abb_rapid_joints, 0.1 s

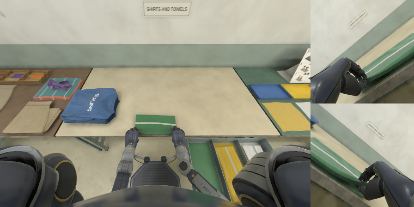R joints -33 -35 -4 96 -107 -34 117, 355 -120 832, 60 4 -80, 80 4 60, 2, tips 15 43 121, 21 59 126, 4 60 125, -13 53 122, -27 55 109. L joints 23 -42 -17 96 -29 19 12, 353 119 833, 61 -3 -80, -79 4 -61, 0, tips 16 -41 123, 22 -57 126, 4 -56 126, -13 -49 121, -27 -51 109. Torso joints 668. Base. Head 0 54. Camera 103 -1 1520, 58 0 -81, 0 -100 0
T_ROB_R: MoveAbsJ [-32.7,-34.8,-4.3,96.4,-106.5,-34.0,117.4], vmax, fine, tool0;
T_ROB_R: g_MoveTo 1.9;
T_ROB_R: Set_thumb [15.3,42.5,121.4];
T_ROB_R: Set_index [20.8,58.9,125.8];
T_ROB_R: Set_middle [3.9,59.9,125.4];
T_ROB_R: Set_ring [-12.6,53.1,122.1];
T_ROB_R: Set_little [-27.1,54.7,109.4];
T_ROB_L: MoveAbsJ [23.2,-42.4,-17.5,96.3,-28.6,18.8,12.3], vmax, fine, tool0;
T_ROB_L: g_MoveTo 0.0;
T_ROB_L: Set_thumb [15.9,-41.4,122.7];
T_ROB_L: Set_index [21.8,-57.0,126.0];
T_ROB_L: Set_middle [4.1,-55.6,126.0];
T_ROB_L: Set_ring [-12.6,-49.1,121.4];
T_ROB_L: Set_little [-27.2,-51.1,109.1];
Set_torso [668.3];
Set_base [0.0,0.0,0.0];
Set_head [0.0,54.4];

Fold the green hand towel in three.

T_ROB_R: MoveAbsJ [-33.4,-34.3,-3.8,95.7,-107.4,-34.1,117.9], vmax, fine, tool0;
T_ROB_R: g_MoveTo 0.0;
T_ROB_R: Set_thumb [16.5,52.4,118.0];
T_ROB_R: Set_index [20.4,48.0,122.2];
T_ROB_R: Set_middle [4.2,54.6,123.0];
T_ROB_R: Set_ring [-12.6,52.8,122.0];
T_ROB_R: Set_little [-27.0,54.7,109.4];
T_ROB_L: MoveAbsJ [23.4,-42.3,-17.6,96.0,-28.6,18.9,12.2], vmax, fine, tool0;
T_ROB_L: Set_thumb [17.4,-55.4,117.2];
T_ROB_L: Set_index [19.8,-44.7,121.7];
T_ROB_L: Set_middle [4.4,-49.8,123.2];
T_ROB_L: Set_ring [-12.6,-49.0,121.4];
T_ROB_L: Set_little [-27.1,-51.0,109.1];
Set_base [0.2,-0.1,0.0];
Set_head [0.1,54.4];
